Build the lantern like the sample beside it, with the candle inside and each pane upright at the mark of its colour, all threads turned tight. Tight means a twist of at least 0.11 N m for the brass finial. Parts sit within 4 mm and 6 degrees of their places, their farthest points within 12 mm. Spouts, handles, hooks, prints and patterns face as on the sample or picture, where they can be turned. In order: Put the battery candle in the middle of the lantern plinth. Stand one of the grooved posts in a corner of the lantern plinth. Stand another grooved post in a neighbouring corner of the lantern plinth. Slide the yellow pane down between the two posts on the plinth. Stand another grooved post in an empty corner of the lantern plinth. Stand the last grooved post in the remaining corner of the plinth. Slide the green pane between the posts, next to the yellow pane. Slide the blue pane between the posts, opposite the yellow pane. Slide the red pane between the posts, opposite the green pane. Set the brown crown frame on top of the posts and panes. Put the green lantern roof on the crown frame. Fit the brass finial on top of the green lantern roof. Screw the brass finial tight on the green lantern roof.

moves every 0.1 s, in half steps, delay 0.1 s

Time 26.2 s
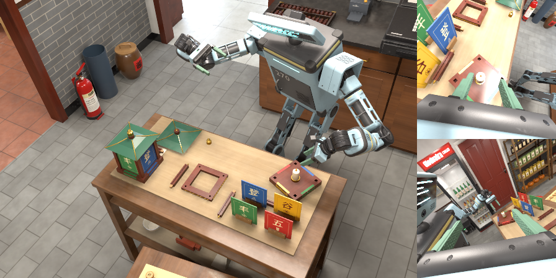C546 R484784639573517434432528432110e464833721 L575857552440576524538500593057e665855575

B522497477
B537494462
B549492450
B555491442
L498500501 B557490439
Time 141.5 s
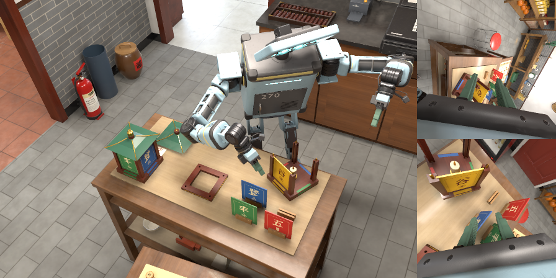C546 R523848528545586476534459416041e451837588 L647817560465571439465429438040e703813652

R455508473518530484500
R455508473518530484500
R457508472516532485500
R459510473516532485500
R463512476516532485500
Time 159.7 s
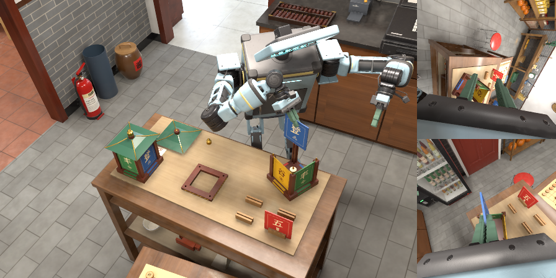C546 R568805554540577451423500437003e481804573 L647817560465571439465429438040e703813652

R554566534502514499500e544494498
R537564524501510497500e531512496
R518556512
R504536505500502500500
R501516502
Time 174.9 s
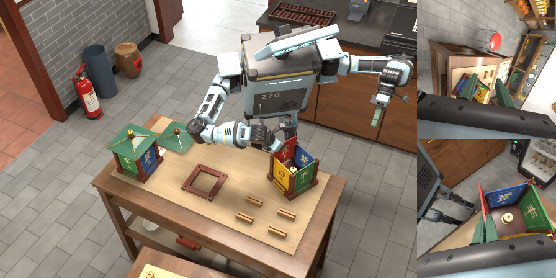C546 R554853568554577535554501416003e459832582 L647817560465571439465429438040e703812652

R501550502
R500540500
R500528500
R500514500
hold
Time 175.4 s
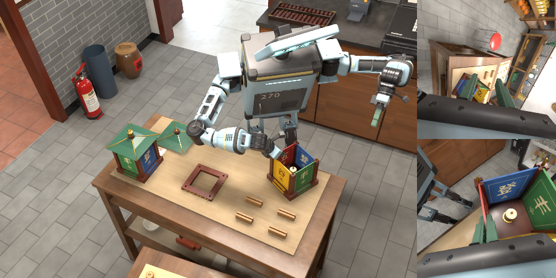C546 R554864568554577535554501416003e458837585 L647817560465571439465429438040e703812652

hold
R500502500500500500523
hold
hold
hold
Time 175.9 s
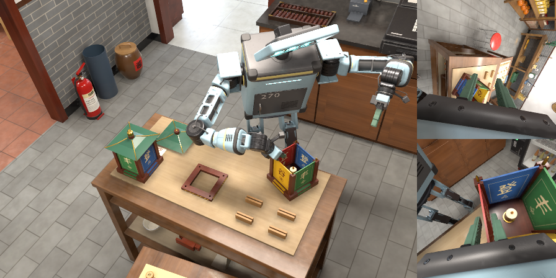C546 R554865568554577535554501416026e458838585 L647817560465571439465429438040e703812652

hold
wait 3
R488482492
R476464484
R464442475
R458428476
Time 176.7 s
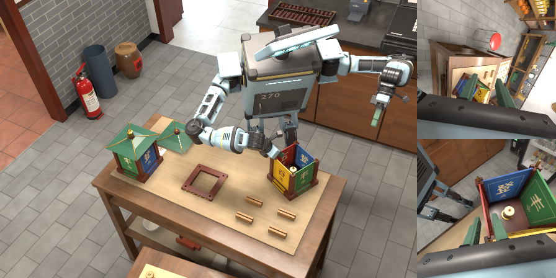C546 R550859565554577535554501416026e457836585 L647817560465571439465429438040e703812652

R469416493
R487414510
R498430518
R502452516
R501476508
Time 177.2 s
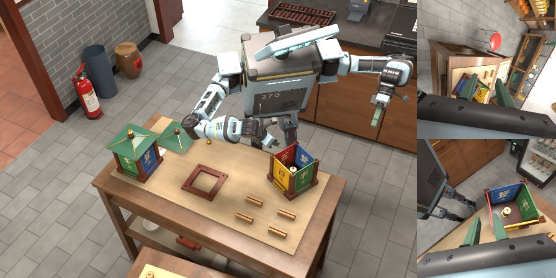C546 R545839566554577535554500416026e454826584 L647817560465571439465429438040e703812652

hold
R500498500
hold
hold
hold
B499502498
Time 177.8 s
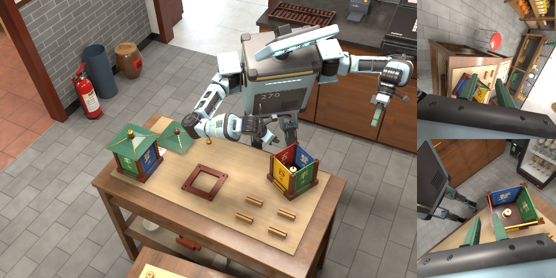C546 R545837566554577535554500416026e455825583 L647817560465571439465429438040e703812652

B496506493
B492513485
B489520477
B486526471
B483530466
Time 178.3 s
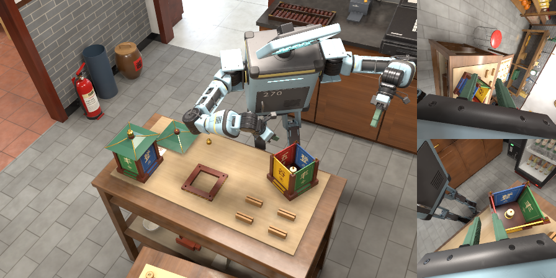C546 R545837571556576532549500413026e456825591 L647817560462571441462430440040e707812650

B481533462
B481535460
B481535460
B481534461
B483530465
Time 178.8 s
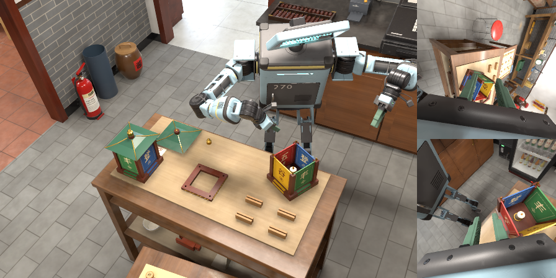C546 R549837585560577524536500407026e462825617 L648817559454571447454429446040e719812640

B485526469
B489521476
B492515483
B496507491
hold
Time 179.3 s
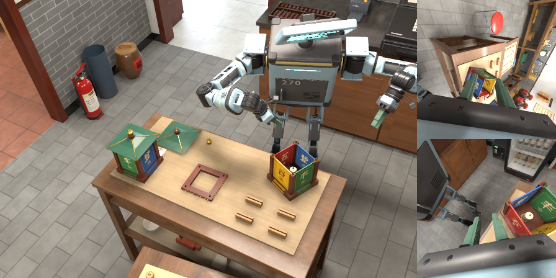C546 R552837594562577518527500404026e469825636 L648817559449571451449429451040e727812631

hold
hold
hold
hold
R481508497500506500524
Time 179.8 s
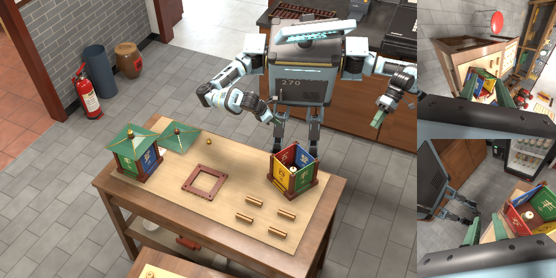C546 R551837594562577518527500404026e469825636 L647817558449571451449429451040e727812631

R458518493500512500500
R436528491500518500500
R421534490500522500500
R411536488500524500500
R409538487500522500500
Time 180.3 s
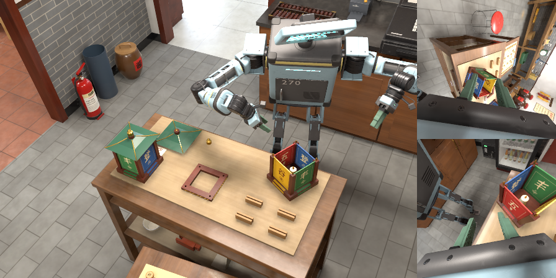C546 R536843592564577509513500401050e462827646 L647817558449571451449429451040e727812631

R406542485500522500500
R404542486500520500500
R405540488500518500500
R407540487500518500500
R407542487500518500500
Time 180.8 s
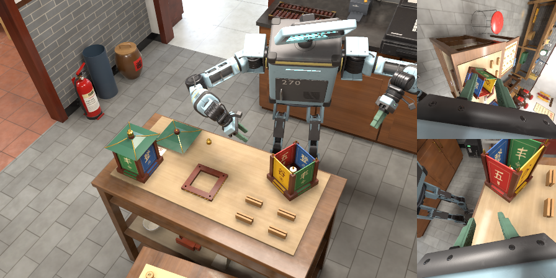C546 R511854589564576496494501400050e454829661 L647817558449571451449429451040e727812631

R409542487498518501500e486496536
R409542487498518501500e489494528
R406542485501518502500
R406544485501520502500
R408544485500520500500
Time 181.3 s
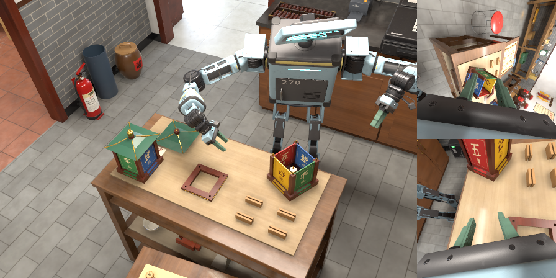C546 R485866585563577485477500403050e451829670 L647817558449571451449429451040e727812631

R410544484500522500500
R412548483500524500500
R420552482498524501500
R432554482499522503500
R460548481501516502500
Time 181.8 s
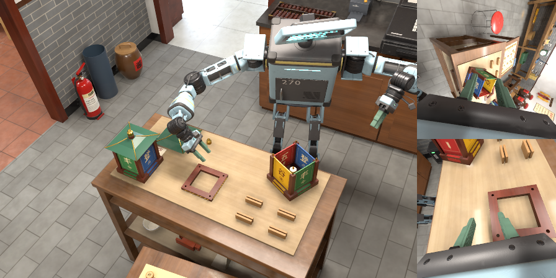C546 R462879581558576472457500410050e452832671 L647817558449571451449429451040e727812631

R490538485500508500500
R503524490
R501508497501502502500
hold
hold
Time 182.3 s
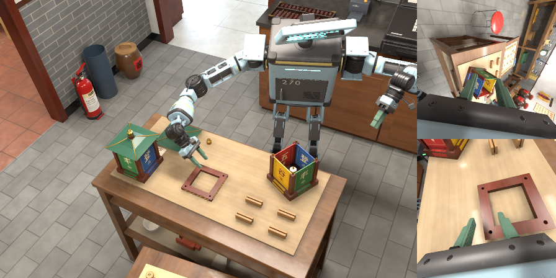C546 R459886579556577469452500413050e453836668 L647817558449571451449429451040e727812631

hold
R514516492
R527534487499502498500
R535546484
R533544485
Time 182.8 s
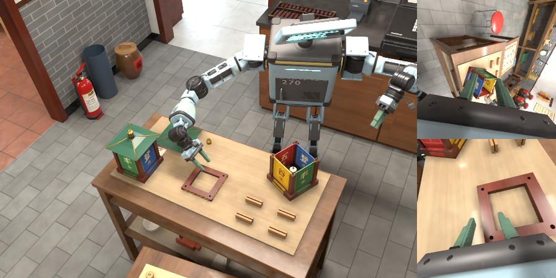C546 R462890577556576469451500413050e454837667 L647817558449571451449429451040e727812631

R527534487
R518524491
R509512494
hold
R500500500
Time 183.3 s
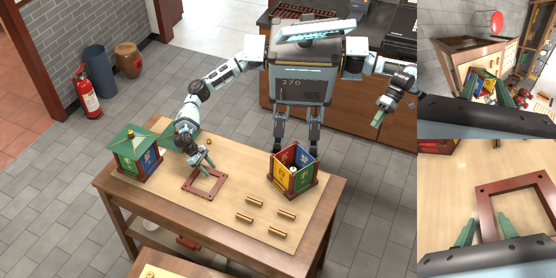C546 R468897574556576468451500413050e456841665 L647817558449571451449429451040e727812631

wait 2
R500500500498500501460
R500500500498500501460
R500500500500500500460
R500500500500500500464
hold
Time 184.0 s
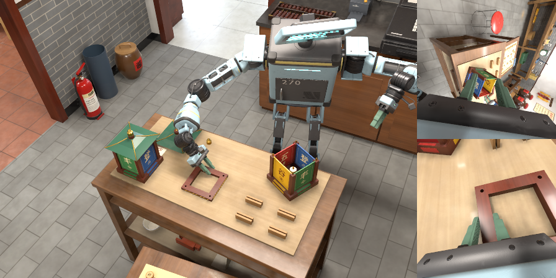C546 R468897574556576468451499413030e456841665 L647817558449571451449429451040e727812631

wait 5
R500490500
R500472500
R504448499500502500500
R514428499
R530418499498504501500
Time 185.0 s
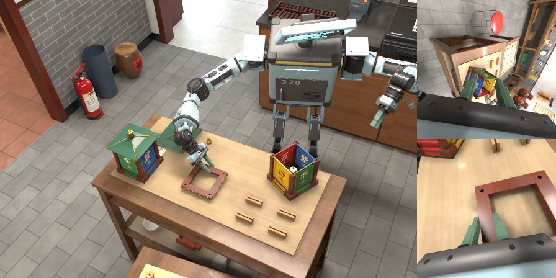C546 R468892574556577468450500413029e455839666 L647817558449571451449429451040e727812631

R546412497497508499500
R557414497497510499500e484466515
R565418496498510501500
R573424495500510500500
R579428493499510498500
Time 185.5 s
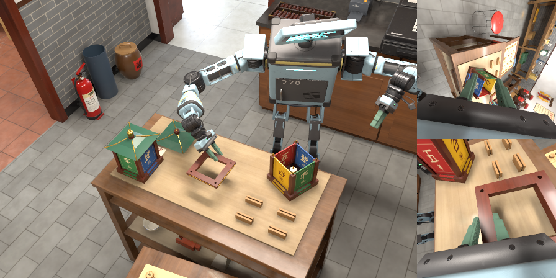C546 R481870573553577464444500417029e451831670 L647817558449571451449429451040e727812631

R585436492499510498500
R590442494498510501500
R592446494498510501500
R592452494497508499500
R596456492499508498500
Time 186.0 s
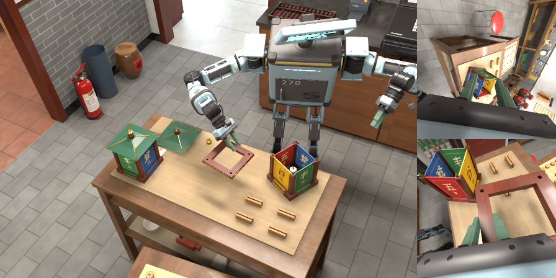C546 R504853571549577459436500423029e452827665 L647817558449571451449429451040e727812631

R600460493500510500500e521486449
R598466493498510501500
R600470493498510501500
R602476492497510499500
R604478491497510499500
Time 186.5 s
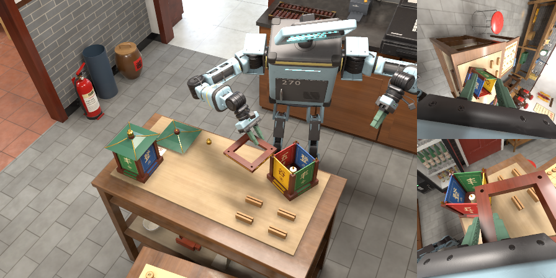C546 R530843569545577454429500429029e459824651 L647817558449571451449429451040e727812631

R603484494500510500500
R603486494500512500500
R602490492498512501500e566484433
R605496493498512501500e573484435
R602504492498514501500e579490439
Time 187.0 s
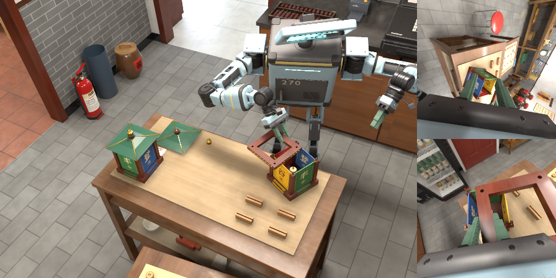C546 R558839566540576450422500437029e474822632 L647817558449571451449429451040e727812631

R594514493498514501500
R571522495497510499500
R540532497499506498500
R513530499
hold
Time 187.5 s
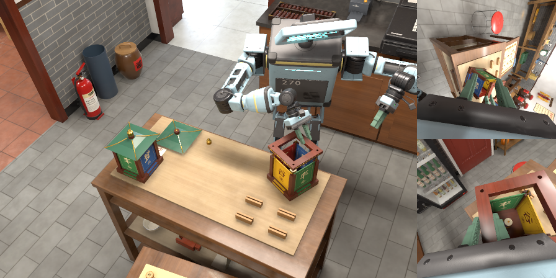C546 R580844565535576445416500446029e491823620 L648817558449571451449429451040e727813631

R500502500
R500498500499500503500
hold
hold
hold
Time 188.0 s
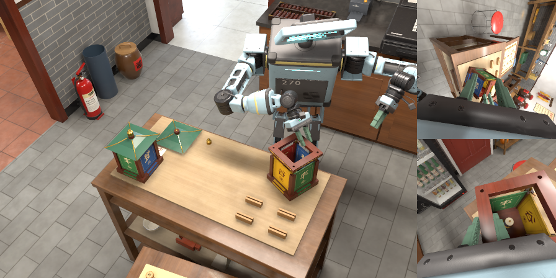C546 R580846565534576445416500446029e491824620 L647817558449571451449429451040e727813631

hold
R500516500
R500532500501500502500
R499534503
R499526503
R500514500
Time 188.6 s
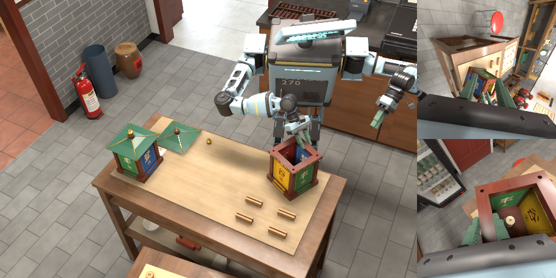C546 R580852565534577446416499446029e491827620 L647817558449571451449429451040e727813631

R500504500
hold
hold
hold
hold
R500508500
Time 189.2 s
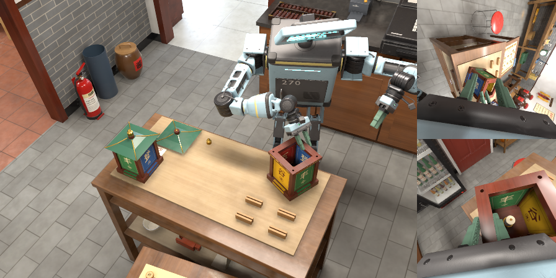C546 R580853565534577446416499446029e491828621 L647817558449571451449429451040e727813631

R499514498499498503500
R499516498
R499516498501500502500
R500514500
R500512500
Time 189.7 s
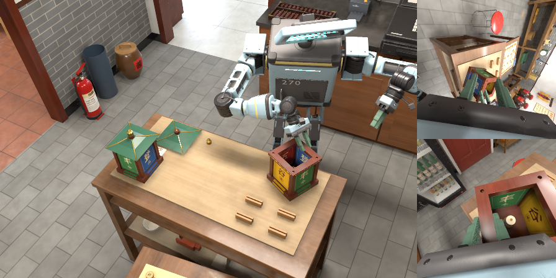C546 R580855565534577445416499446030e491829621 L647817558449571451449429451040e727813631

hold
hold
R500506500
R500504500
R500502500
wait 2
R497502499501502502500
R495502498
hold
R496502500
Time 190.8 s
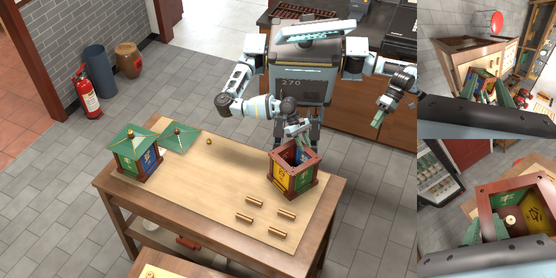C546 R580855565534576445416499446029e491829621 L647817559449571451449429451040e727813631

hold
R497502499
hold
hold
R500500500500500500500
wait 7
R500500500500500500521
hold
hold
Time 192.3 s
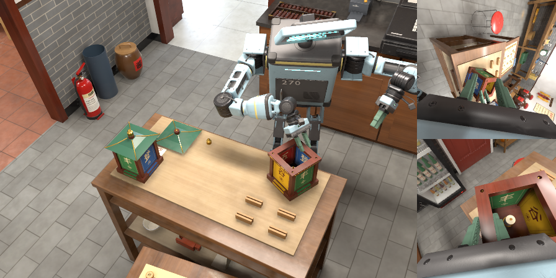C546 R580855565534577445416499446030e490829621 L647817558449571451449429451040e727813631

hold
hold
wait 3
R492484512501502502500
R482466524
R469448540
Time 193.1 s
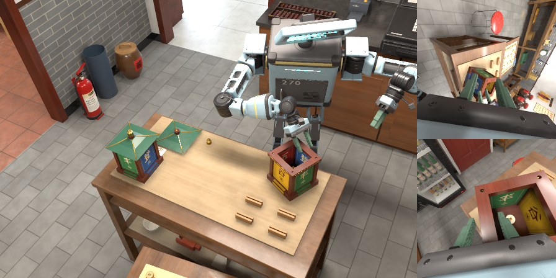C546 R579854566533577446416499447050e490829621 L647817558449571451449429451040e727813631

R455446550500498500500
R433462552500494500500
R415486551503492501500
R405502548503490501500
R402506547503490501500e411498591
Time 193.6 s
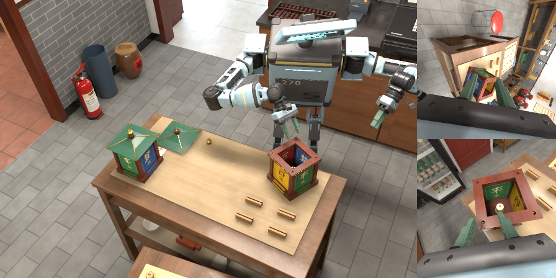C546 R564844578535577446417498444050e475824631 L647817558449571451449429451040e727813631

R402510545503490501500e417496600
R402512545502490499500e423496610
R403514543502490499500
R403514543501492502500
R402514541501492502500
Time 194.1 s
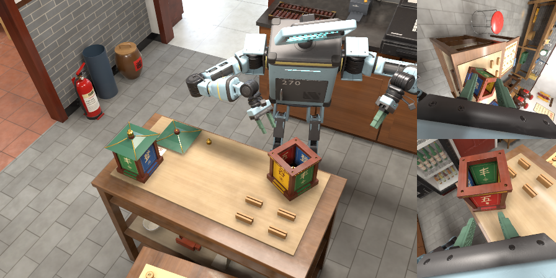C546 R538846591540578451423499437050e454824659 L647817558449571451449429451040e727813631

R402516541502492499500
R402516541502492499500
R402516541500492500500
R402516541501492502500
R400518542501494502500
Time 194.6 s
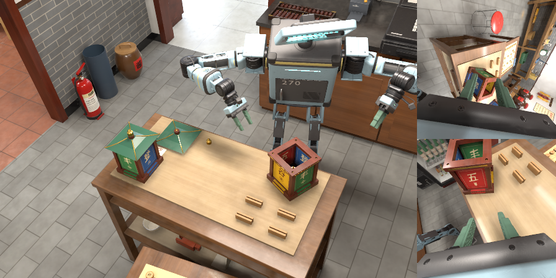C546 R512850602543578454428499431050e446818691 L647817558449571451449429451040e727813631

R402518541500494500500
R402518541502492499500
R402518541503492501500
R404518540501492502500e512486547
R402518541501492502500
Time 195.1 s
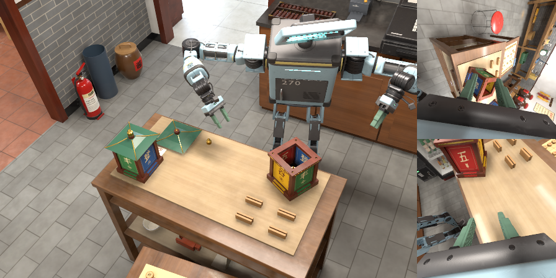C546 R485855613545578457432499427050e449808713 L647817558449571451449429451040e727813631

R401516539500492500500
R400520542502492499500
R402520541501492502500
R402520541501492502500
R402520541501492502500
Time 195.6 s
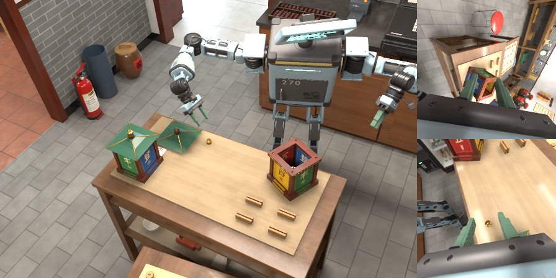C546 R458859625548578461437499422050e451806721 L647817558449571451449429451040e727812631

R403522538501492502500
R403524538501492502500
R401526539503490501500
R403526538503490501500
R407528537501490502500
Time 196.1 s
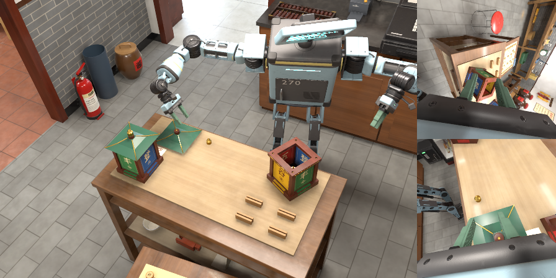C546 R432865636551579465444500417050e449808716 L647817558449571451449429451040e727812631

R418532532501490502500
R447536519501492502500
R475536508
R492522501
hold
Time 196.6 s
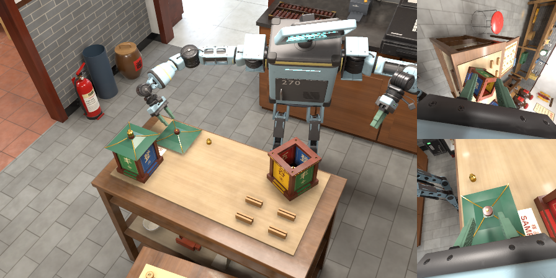C546 R415874643553579469450500413050e447815705 L647817558449571451449429451040e727812631

hold
hold
hold
R509514494502498499500
R519528488501498497500
R528538483
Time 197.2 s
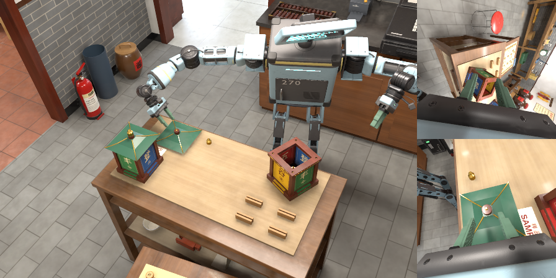C546 R415876643552580470450500413050e447815704 L647817558449571451449429451040e727812631

R528540483
R526538483
R521532487
R518524491499500498500
R512518493
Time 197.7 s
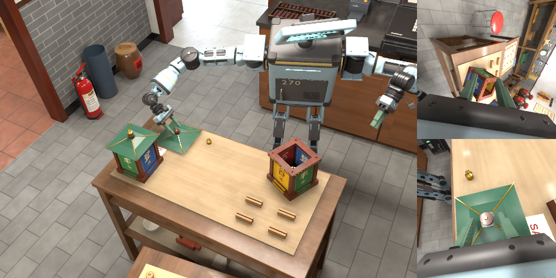C546 R422886639553579470451500413050e447816703 L647817558449571451449429451040e727812631

R507510497
hold
R500500500
hold
hold
R500500500500500500460
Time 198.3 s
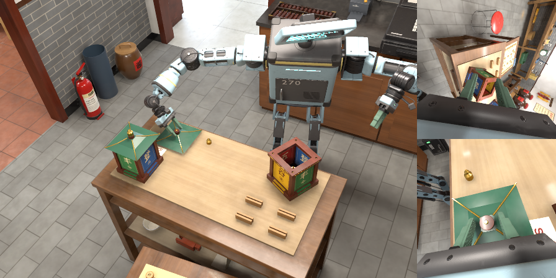C546 R423888638554579470451501413050e447817703 L647817558449571451449429451040e727812631

R500500500500500500460
R500500500500500500460
R500500500500500500470
hold
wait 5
R500490500
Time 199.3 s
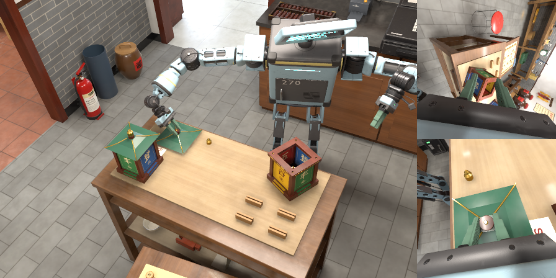C546 R423888638554579470451501413029e447817703 L647817558449571451449429451040e727812631

R500472500
R506450498
R518430491500502500500
R533420480500504500500
R549418472500506500500e506480536
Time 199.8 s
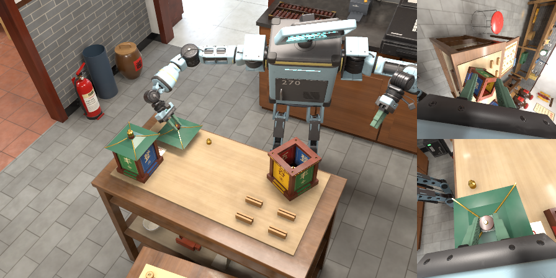C546 R426876636553579470450501414029e447814706 L647817558449571451449429451040e727812631

R561422465500508500500
R570428459498508501500
R574434458497508499500
R577438457499508498500
R579444456500508500500
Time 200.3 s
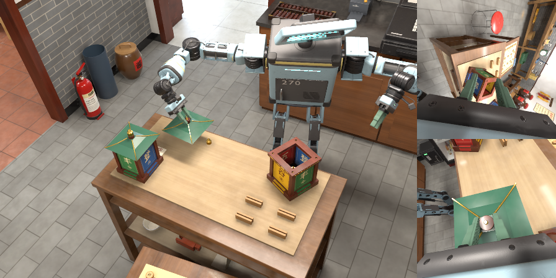C546 R444857626551579465443500418029e449809714 L647817558449571451449429451040e727813631

R580450453500508500500
R584452452499508498500
R586456451499508498500
R587460448500508500500
R588464450500508500500
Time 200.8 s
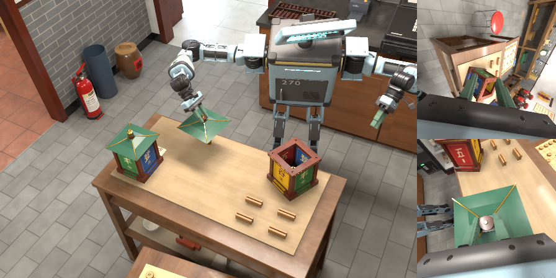C546 R466844612548579462437500422029e448809711 L647817558449571451449429451040e727813631

R590466450497508499500
R590468450497506499500
R588472450500506500500
R589474448500508500500e500514418
R591476447499508498500e506508412
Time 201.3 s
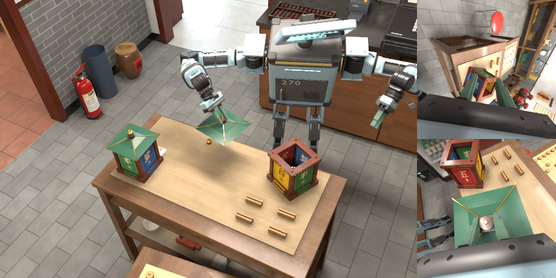C546 R490836598545579458432500426029e446815695 L647817558449571451449429451040e727813631

R592478449499506498500
R592482449500506500500
R589482448498508501500
R592486449500508500500
R593486448500508500500
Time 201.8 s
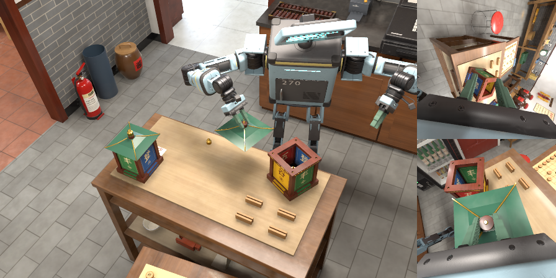C546 R515831584542579455427500431029e450817669 L647817558449571451449429451040e727813630

R593488446499508498500e545490407
R591492447499508498500
R590492450498508501500
R592496449498510501500
R591498447500510500500
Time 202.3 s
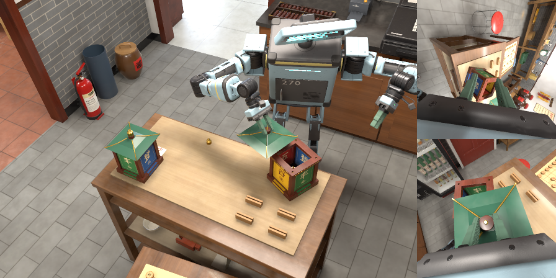C546 R540829569538579452422500437029e462815644 L647817558449571451449430451040e727813631

R591500447500510500500
R588504450497510499500
R584514452497510499500
R566522461500508500500
R537532479500504500500
